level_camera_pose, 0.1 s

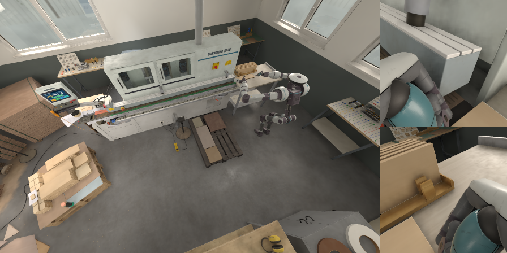R 1320 1714 2332, -58 75 34, 53 3 85, 0, tips 30 54 100, 26 60 154, 8 55 93. L 850 1717 2188, 4 71 70, 98 10 -16, 0, tips 30 -55 100, 26 -57 152, 9 -55 93. Base. Camera 2645, -3 84 54, 100 4 0
R830929833442575534553503585000t500500500i500500500m500500500 L712929797504571570598510484000t500500500i500500500m500500500 B500500500

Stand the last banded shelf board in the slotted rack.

R829933833442574534553503585000i500498500m500500501 L713934797504571571598510484000t500501500i499496502
